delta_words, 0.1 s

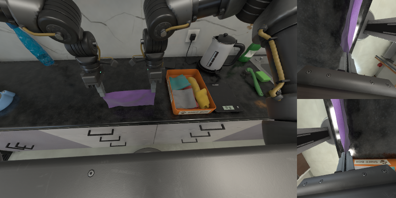R 23 371 305, 1 98 -21, -11 21 97, 2. L -215 371 280, 1 97 -23, 11 -23 -97, 2. Base. Head -3 56. Camera 522, 0 83 56, 100 0 0

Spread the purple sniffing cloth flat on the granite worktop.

R right 18 near 30 tipnear 3 cw 1 tipright 1 close 1 L right 18 near 26 tipnear 2 cw 1 close 1 B500500500
